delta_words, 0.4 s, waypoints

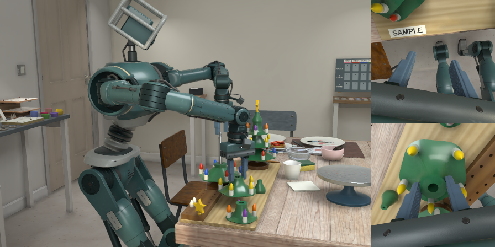R 168 429 1365, 0 100 1, -90 0 -44, 40. L 150 351 1777, -1 100 0, -62 0 -79, 55. Base. Camera 535, 0 18 98, 100 2 0

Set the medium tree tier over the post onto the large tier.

R left 8 up 154 away 30 cw 5 close 6 L right 0
